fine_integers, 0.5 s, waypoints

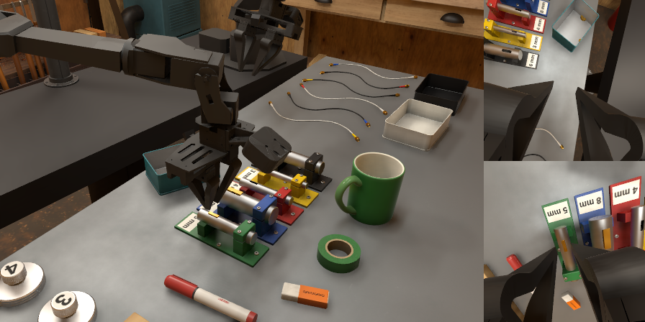R 511 -159 71, -1 0 -100, -11 99 0, 19. L 349 116 160, -3 -42 -90, -100 -5 6, 31. Camera 885 -531 476, -55 64 -54, 76 65 1
51067,-15883,7095,1679,-31265,30,1900,34933,11556,16013,20187,-19001,3883,3050

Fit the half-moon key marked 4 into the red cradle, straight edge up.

51140,-15809,8041,1747,-31328,-53,1900,34939,11546,16011,20171,-19001,3900,3050
